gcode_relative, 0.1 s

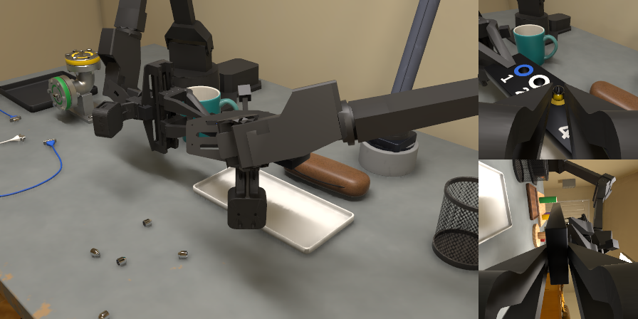R 304 -153 129, -7 100 -1, 0 1 100, 14. L 296 -74 142, -65 -67 -36, -72 70 -1, 9. Camera 780 395 460, -62 -62 -48, -70 71 0

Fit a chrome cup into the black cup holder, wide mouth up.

T1 G91 G1 X0.0 Y0.0 Z0.0 A0.0 B0.0 C0.0 S3.6
T2 G91 G1 X0.0 Y0.0 Z0.0 A0.0 B0.0 C0.0 S24.0
